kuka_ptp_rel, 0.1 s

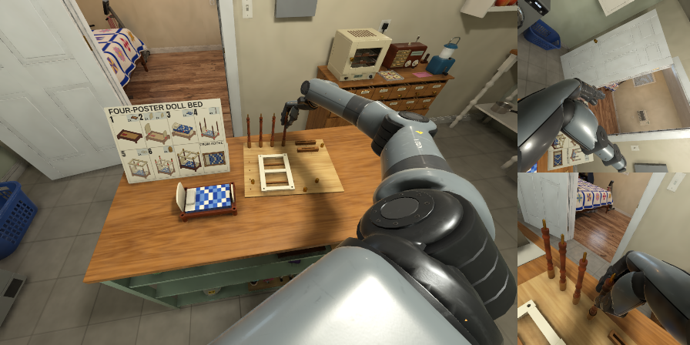R joints 40 69 -41 58 101 -44 -2, 659 -534 137, 5 33 -94, 99 -15 0, 5, tips 17 35 123, 24 57 125, 6 57 125, -13 40 63. L joints -35 98 84 137 -103 52 -14, 431 153 630, 67 -73 13, -71 -59 38, 96, tips 17 13 122, 29 -106 123, 6 -107 125, -18 -107 121. Torso joints 749. Base. Head -33 50. Camera 115 -42 660, 54 -35 -76, -54 -84 0

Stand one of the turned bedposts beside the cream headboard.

R: GRIP(0.0)
R: SET_ring({ring_x 0.0, ring_y 0.0, ring_z -1.6})
